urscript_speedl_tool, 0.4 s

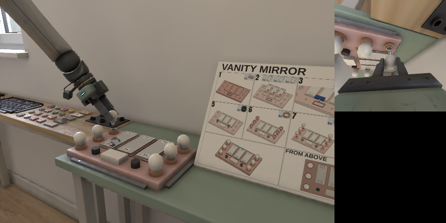R -188 256 780, 59 80 -9, 17 -1 99, 33. Base. Camera 1061, 0 30 95, 100 1 0

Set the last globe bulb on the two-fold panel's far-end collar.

speedl(in_tool([0.010, -0.001, 0.011, 0.01, -0.01, -0.02]), a=5)
rq_move(193)
set_base([0.000, 0.000, 0.000])
